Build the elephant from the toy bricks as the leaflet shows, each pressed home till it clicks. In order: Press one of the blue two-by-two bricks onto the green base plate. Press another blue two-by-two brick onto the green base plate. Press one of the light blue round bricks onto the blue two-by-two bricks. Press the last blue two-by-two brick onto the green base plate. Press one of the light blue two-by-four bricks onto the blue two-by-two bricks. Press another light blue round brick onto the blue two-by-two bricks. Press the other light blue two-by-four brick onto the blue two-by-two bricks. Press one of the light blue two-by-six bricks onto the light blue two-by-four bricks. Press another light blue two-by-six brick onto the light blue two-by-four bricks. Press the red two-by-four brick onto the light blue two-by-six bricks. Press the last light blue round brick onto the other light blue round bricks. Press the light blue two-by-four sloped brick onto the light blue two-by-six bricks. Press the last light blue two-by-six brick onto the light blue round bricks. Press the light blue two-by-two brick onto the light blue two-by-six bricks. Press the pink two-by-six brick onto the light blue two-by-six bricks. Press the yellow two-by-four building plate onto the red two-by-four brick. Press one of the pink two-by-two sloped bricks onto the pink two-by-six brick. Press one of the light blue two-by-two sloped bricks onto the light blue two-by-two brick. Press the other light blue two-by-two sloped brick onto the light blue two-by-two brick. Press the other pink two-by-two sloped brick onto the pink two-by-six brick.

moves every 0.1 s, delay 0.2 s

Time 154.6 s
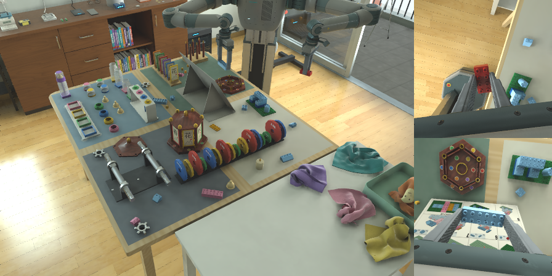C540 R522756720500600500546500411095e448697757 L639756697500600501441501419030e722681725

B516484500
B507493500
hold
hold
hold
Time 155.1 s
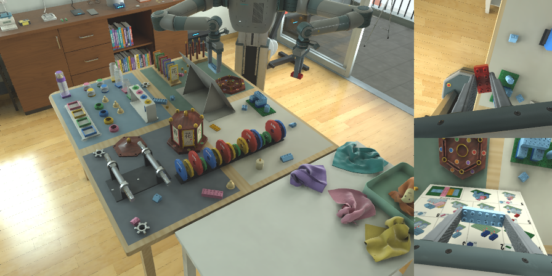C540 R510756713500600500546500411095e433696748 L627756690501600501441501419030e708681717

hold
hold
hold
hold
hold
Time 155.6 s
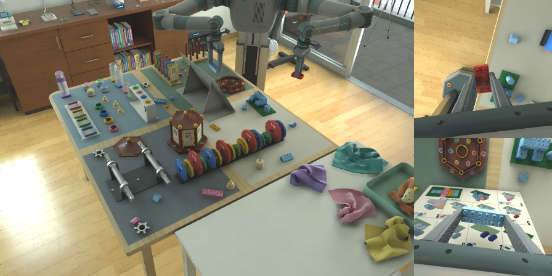C540 R510756712500600500546500411095e434697748 L628756690500600501441501419030e708681716

hold
hold
hold
R508501500
R520503498
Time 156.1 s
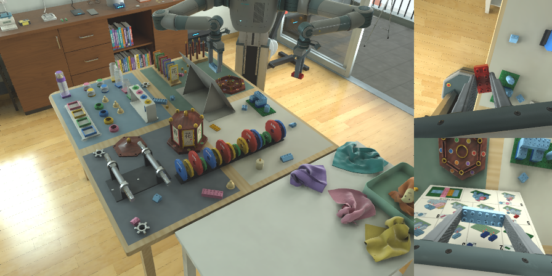C540 R510756713500600500546500411095e434697748 L628756690500600500441500419030e708681717

R539509494
R556516491
R569524489
R576530488
R577535488
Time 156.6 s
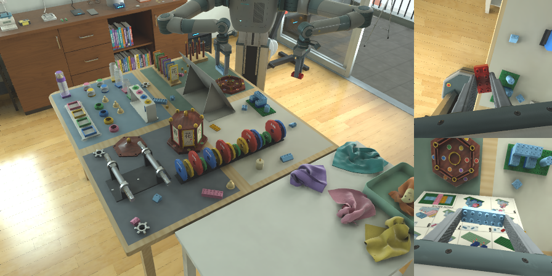C540 R526761710499600500546500411095e447701736 L628756690500600500441501419030e708681716

R577539488
R575543489
R572546489
R566548490
R558548491499499499500
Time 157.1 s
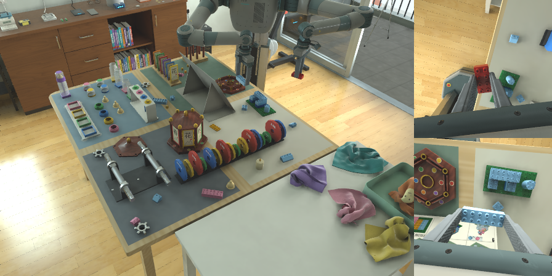C540 R555775705499600501546501411095e469710724 L628756690500600500441501419030e708681716

R540542494
R522533496
R508520499
R501510500
hold
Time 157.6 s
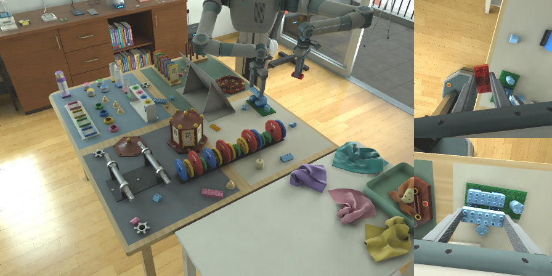C540 R574793702499600500547500412095e491722720 L628756690500600501441500419030e708681716

hold
hold
hold
hold
hold
R498499501
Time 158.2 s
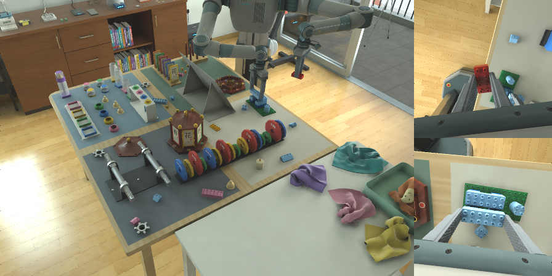C540 R574794702500600500547500412095e491723720 L628756690500600501441500419030e708681716

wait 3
R500505501
R501510502500501500500
R502513502
R503512503
R502510503500500499500
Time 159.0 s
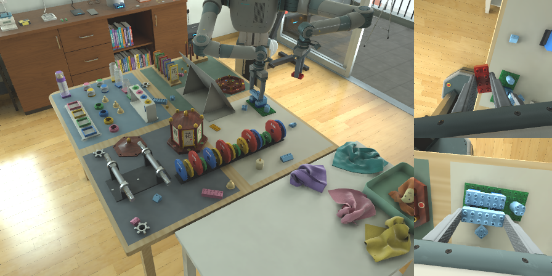C540 R574796701500600500546500411095e491724721 L628756690500600500441500419030e708681716

R501509502
R499508501
R499508501
R499510501
R499512501
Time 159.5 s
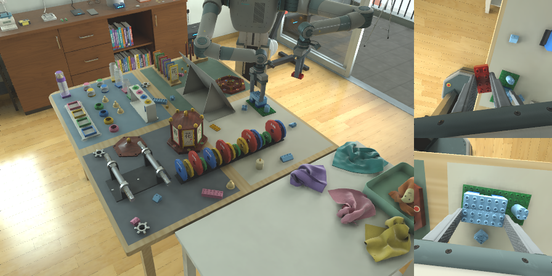C540 R575800702500600500546500411095e492726722 L628756690500600500441500419030e708681716

R499513501
R499510501
R499505501
R499502501
R499501501
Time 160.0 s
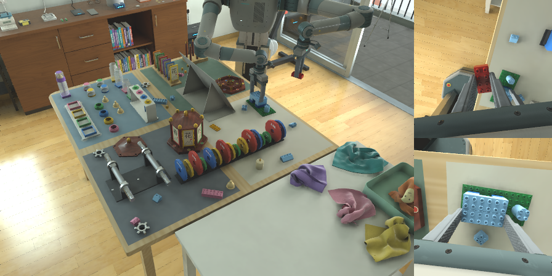C540 R575801702500600500546500411095e492727722 L628756690500600500441500419030e708681716

hold
hold
R499499501500500500510
hold
R500498501 L499499501499500500500
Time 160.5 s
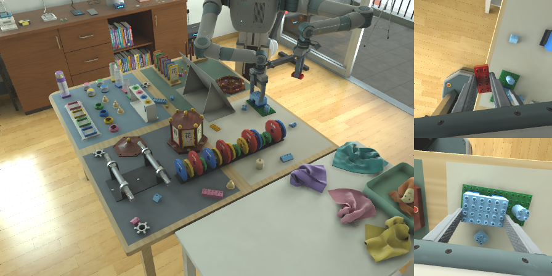C540 R575801702500600500546500411095e492726722 L628756690500600501441500419030e708681716

R500496502
R500489502
R498479502500501500500 L498499502500499500500
R488465502500508500500 L491502504500494500500
R476453504501516500500 L479506507500488500500
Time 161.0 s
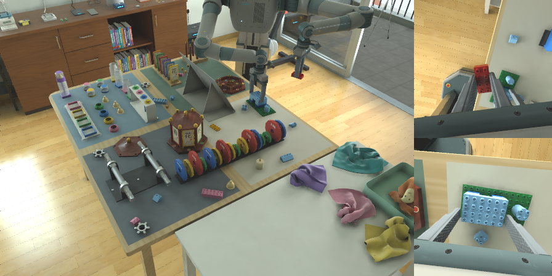C540 R575801702500600500546500411105e492726722 L628756690500600500441500419030e708681716

R459446506501528500500 L461515512500476500500
R445445507500538500460 L444523516500466500500
R435446509500545500460 L432533520500459500500
R432446510500547500460 L427540522500455500500e434526453
R432446510501548500476e440469521 L427546522500454501500e429532457
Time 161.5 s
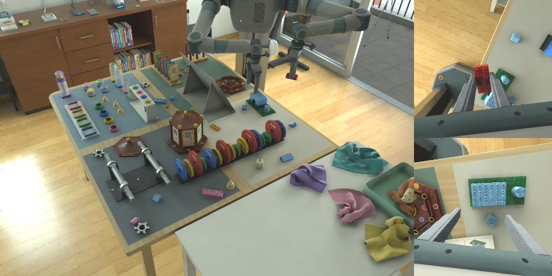C540 R562781703500600500515500401087e476716723 L616762693500600500466500406030e695685705

R433446510501548500500e439457523 L429549522500454501500
R433446510501548501500e441455526 L434552521500458501500
R433445510501548501500e445459530 L442552519500463501500
R433447510501548501500e445452535 L458544514499473501500
R432450510500548500500e447453541 L474534509499483501500
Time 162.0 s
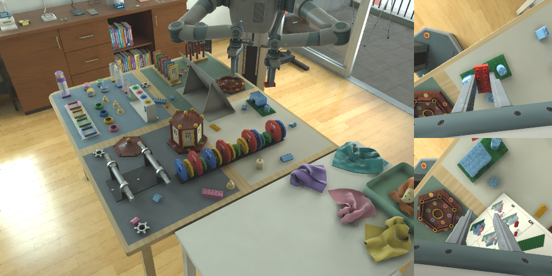C540 R537761706501600500456500410048e455705731 L590779700501600500522500402030e672696692

R432461510500549500500e449462546 L488520504
R432474510500549500500
R431487510501550500500 L500503501500499500500
R430494510501550501500
R430498509501551501500
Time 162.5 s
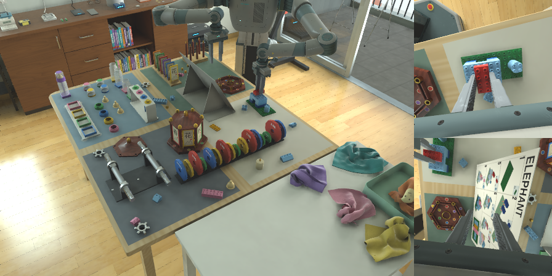C540 R506743710501600499406501465048e430688752 L578793704500600500545500411030e660707689

R430499510501551501500
R430499510500551501500
R430500510500550501500
R434506510500547501500e479498549
R439515509500543501500 L501499501
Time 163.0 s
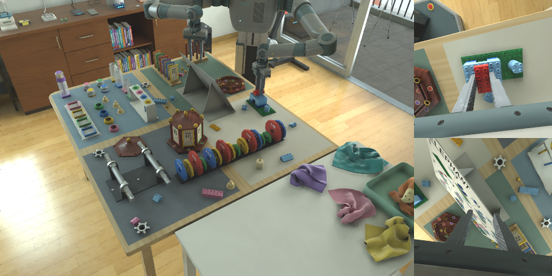C540 R477742714501600500407501536048e416688775 L578793704500600500545500411030e660707689

R452535507500535501500
R464555505500527501500
R473572504500520501500
R477579504500517501500
R479581504499515500500
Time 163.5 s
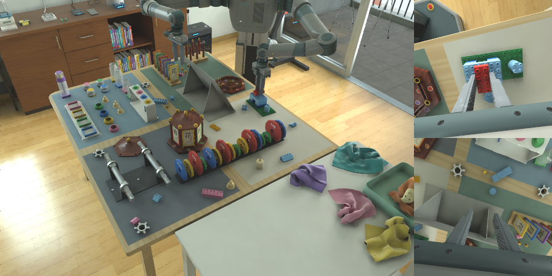C540 R455755717500600500438500579048e411693790 L578793704500600500545500411030e660707689

R480581504499515500500
R480578504499515500500
R482573504499514501500
R486558503499511501500
R491542502499507501500
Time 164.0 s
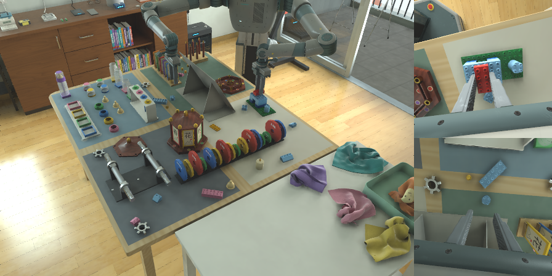C540 R447785717501600500455500589048e411702793 L578793704500600500545500411030e660707689

R495523501
R499510501
hold
R502499501500500500500
hold
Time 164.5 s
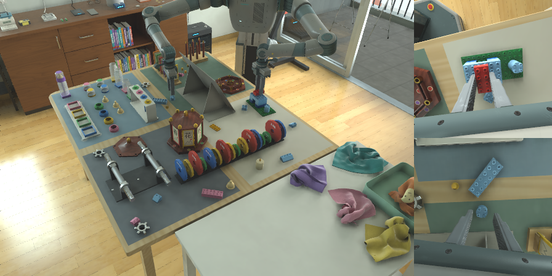C540 R443802718500600500465500594048e412709794 L578793704500600500545500411030e660707689

hold
hold
hold
R503498500 L502499500
hold
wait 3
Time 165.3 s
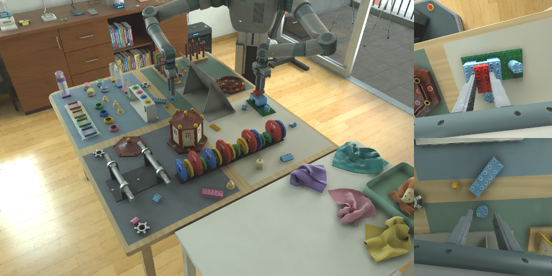C540 R443802718500600500465500594048e412709794 L578793704500600500545500411030e660707689

R502512500 L501503501
R502525500 L501506502
R502532500 L501508502500500501500
R500528500 L501508501
R501517500 L501508500
R501507500500500501460 L501509501
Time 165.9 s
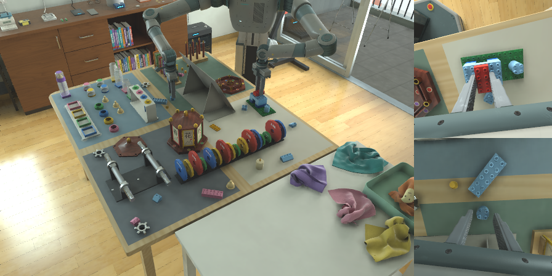C540 R444808718500600500465500594048e413712792 L578794704500600500545500411030e660708690

R501501501500500501460 L501510501
R501499501500501500460 L501513501
R501499500500501500490 L501513501
R501499500500501500490
R501498500500500500490 L501506501
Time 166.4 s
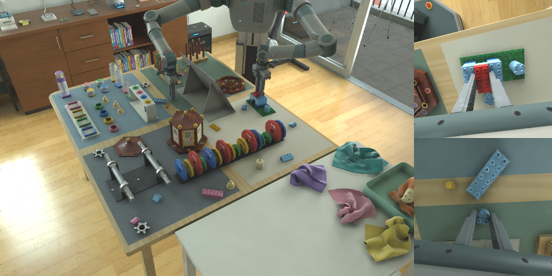C540 R444812718500600500465500594030e414714791 L578796704500600499545500411030e660710690

R500496500 L501502501
R500492500
R501485500 L501501501
R501474501
R501466501
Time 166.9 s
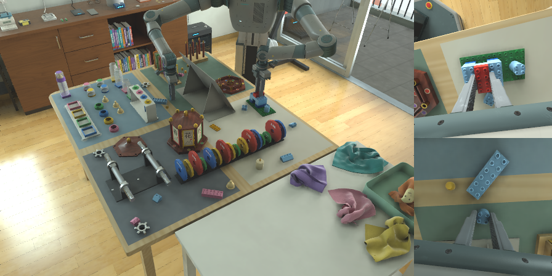C540 R444811718500600500466500594030e414713792 L578797704500600500545500411030e660710690

R501467501e496484502
R502475501
R501485500
hold
hold
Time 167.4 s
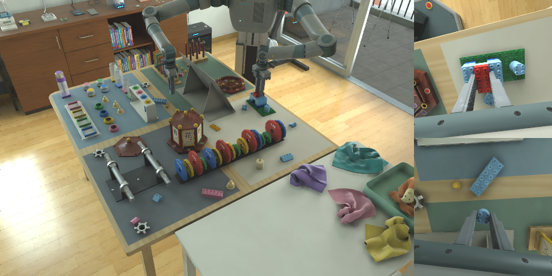C540 R444800718500600500466500594030e412709793 L578797704500600500545500411030e660710690

hold
hold
R504490501 L502500501500500500510
R507478501
R513458501500499500500 L501499501
R518441500500498500500 L501497501
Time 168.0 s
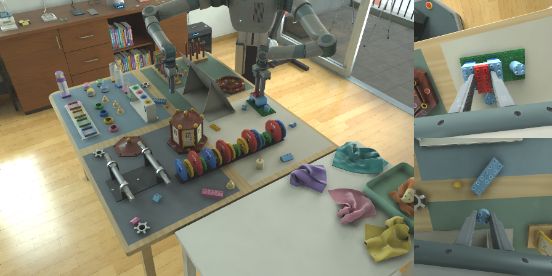C540 R444797718500600500466500594030e412707793 L578797704500600500545500411040e660710690

R523427501 L501490501
R525420501500498500500 L502481499500499500500
R527416501500498500500e500472486 L505467490500493500500
R527415501501497500500 L509458477500485500500
R529417501501497500500 L515456458500474500500
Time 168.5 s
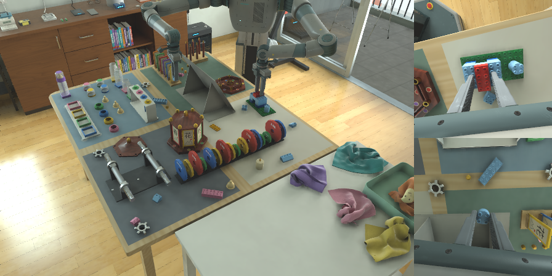C540 R452773717500600499464501593030e411701793 L578793704500600500546500411040e660709690

R534423501501497500500 L521461442501465500539e524474504
R548441501501496500500 L525467431501458500500e523477505
R563461500501495500500 L527471426500455500500e520481505
R576481500501493500500 L527475424499454500500e512485503
R584493500500492500500 L528478422499453500500e506487501
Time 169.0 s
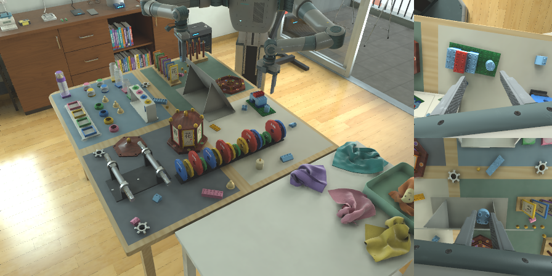C540 R466743717500600499460500591030e412690785 L585778684500600501578500438079e668698691

R585506501500492499500 L528482422499452500500
R584516502500493499500 L528485421499452500500
R582527502500493499500e543516439 L528489421499452500500
R580535502500493499500e548521441 L527492421499452500500
R579540501500493499500 L526497424499453500500
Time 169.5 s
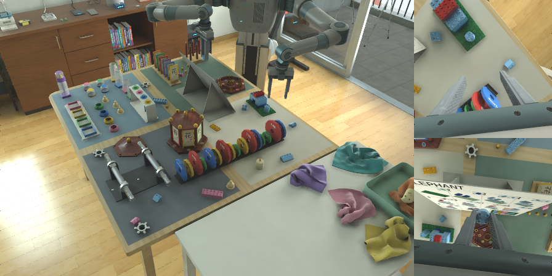C540 R499743717499600500450500587030e424690760 L596770651500600501600500500079e671693691

R578542501500493499500 L525501430499457499500
R578542501500493499500 L520503445499466499500
R578541501499493499500 L514504462499476499500
R578541502499493499500 L508503480498486499500
R577541502499493500500
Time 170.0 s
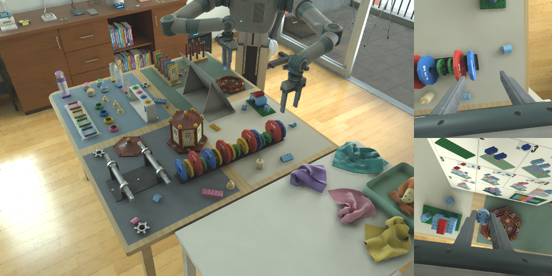C540 R531760717499600500442499581030e446700736 L606769623499600501582500557079e662693688

R574540502499494500500e568530472
R569537501499494499500e566525478 L500499500499500500500
R555530501499495499500 L499499501
R539521501
R521512501
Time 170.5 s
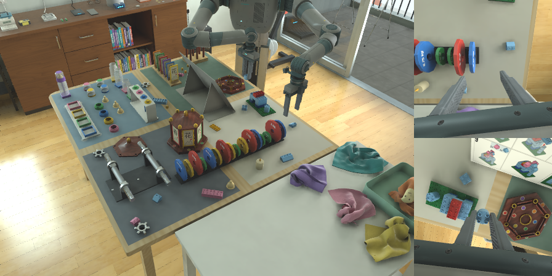C540 R562776717499600500435499576030e475712722 L608770619500600500577500564079e659694687

R509505501500499499500
hold
hold
R500499501
hold
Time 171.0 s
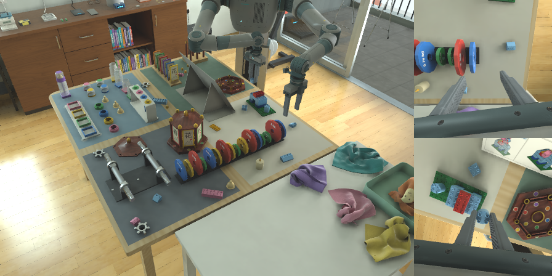C540 R569781717500600500433500574030e485716720 L607770619500600500577500564079e659694687

hold
hold
R498499502 L498498502
hold
R498500502
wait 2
R499499501
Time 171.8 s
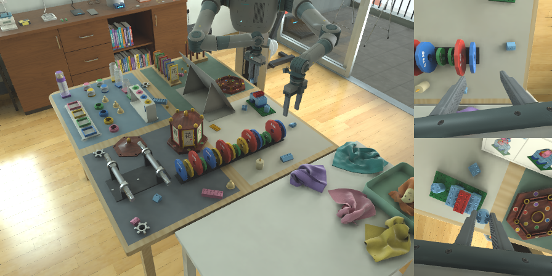C540 R569781717500600500433500574030e484717720 L607770619500600500577500564079e659694687

hold
B501502499
B504510494
B509523486
B514536477
B518546471
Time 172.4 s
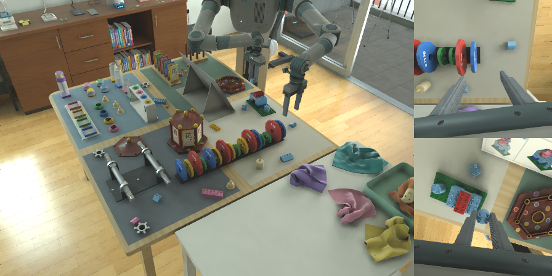C540 R569780716500600500434501575030e485717720 L606769618500600500578500563079e659694686

B521553467
B524558464
B525559463
B524558463
B522554465
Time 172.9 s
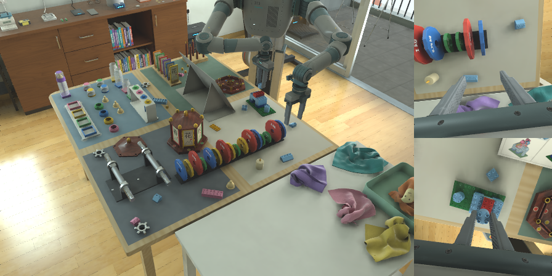C540 R582781698500600500444500583030e498717713 L606770595500600500585500552079e666694656

B519548469
B516538476
B511527483
B506515491
hold
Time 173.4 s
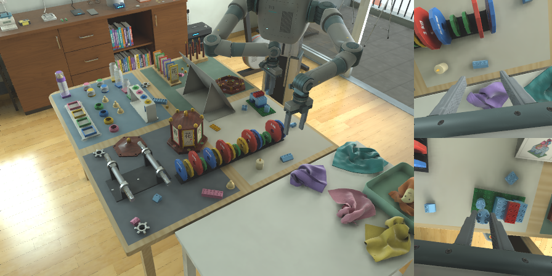C540 R589781683500600500452500588030e506717707 L603770579499600500590500544079e669694635

hold
hold
hold
hold
hold
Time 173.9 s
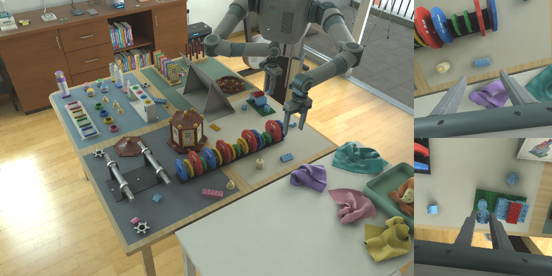C540 R589781683500600500453500588030e508717706 L602770578500600500590500543079e669694631

hold
hold
hold
hold
hold
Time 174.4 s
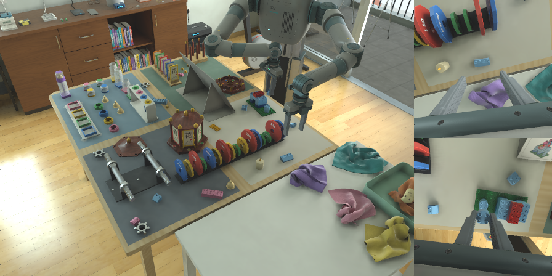C540 R589781682500600500453500588030e508717706 L602770578500600500590500543079e669694631

R499508501 L500507502
R499516502500501500500 L499518502
R498523503 L498537502
R498524503 L497554502
R498518502 L497566502500501500500
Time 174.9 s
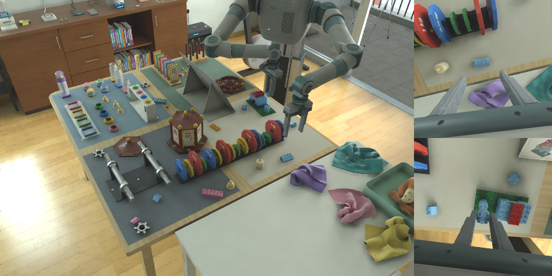C540 R589785682500600500454500589030e508719707 L602775578500600500590500543079e668697631

L497568502e479536507
L497556502
L498539502
L499521502
hold
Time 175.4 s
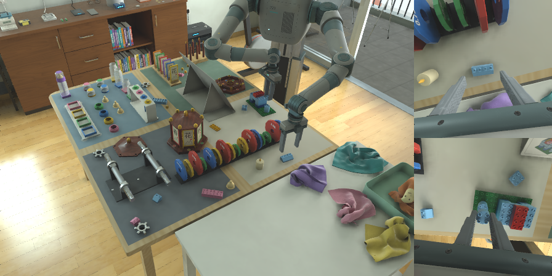C540 R589789682500600500454500589030e508722708 L601798578500600501591500542079e663708633

hold
hold
hold
R500509501 L500511501500500499500
R500518500 L500523501
R500523500 L500530502
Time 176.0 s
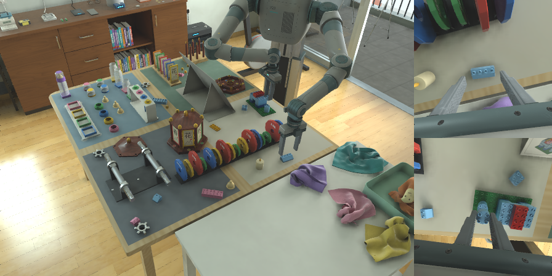C540 R589789682500600500454500589030e508722708 L601802578499600500591500542079e662711634

R500521500 L500527501
R500517501 L499516501
R500513502 L500507502499500500460
R500510502 L500500502499500500460
R499508501 L500498502499500500460
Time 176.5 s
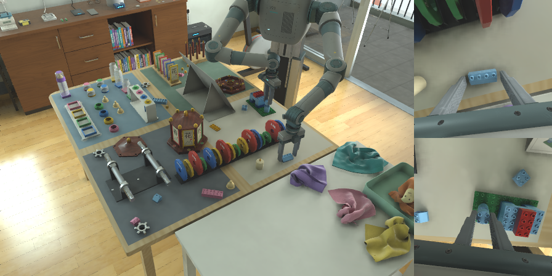C540 R589798682500600500454500589030e509727710 L601813578500600500591500542079e657717636

R499508501500501500500
R499508501
R500510501
R500512501 L500496502500500500460
R500505501 L500492501500500500490
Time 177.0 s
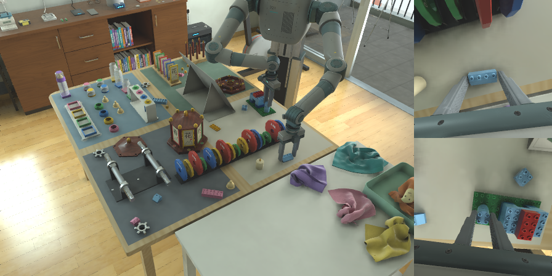C540 R589801682500600500455500589030e509729711 L601812578500600500591500542063e658717636

R500501501 L500485501500500500490
R500500501 L500475500500500500490
L500467501
L500467502e504482494
L500474502
